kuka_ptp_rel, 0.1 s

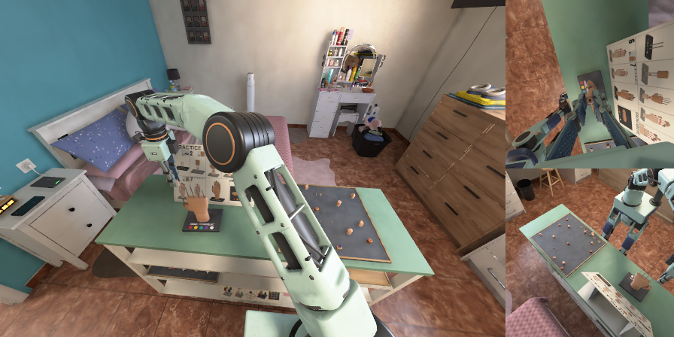R joints -37 47 24 55 -18 81 -37, 449 472 1093, 0 0 -100, 100 6 0, 17. Torso joints 397. Base. Camera 5 142 1543, 76 6 -65, 8 -100 0

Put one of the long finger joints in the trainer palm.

PTP_REL {A1 0.14, A2 0.43, A3 -0.16, A4 1.53, A5 -0.15, A6 -1.91, A7 0.24}
GRIP(11.1)
